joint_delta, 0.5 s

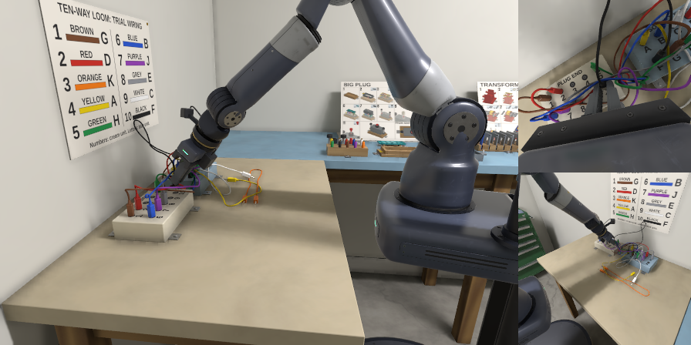R joints -17 45 87 -45 15 59, 641 138 86, 62 0 -79, -2 -100 -1, 11. Torso joints 535. Base. Camera 193 771 349, 33 -89 -32, -94 -35 -1

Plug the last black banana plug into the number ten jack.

R500502501456494542489 B500500500
